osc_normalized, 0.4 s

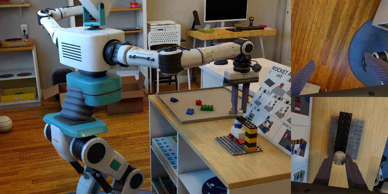R 296 -662 138, 0 0 -100, -89 45 0, 30. L 383 503 238, 0 0 -100, 0 -100 0, 128. Base. Camera -853 -1387 640, 63 71 -32, 74 -67 -3

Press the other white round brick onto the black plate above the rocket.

[-0.001, -0.004, -0.028, 0.000, 0.000, 0.000, 0.99, 0.000, 0.000, 0.000, 0.000, 0.000, 0.000, -1.00, 0.000, 0.000, 0.000]
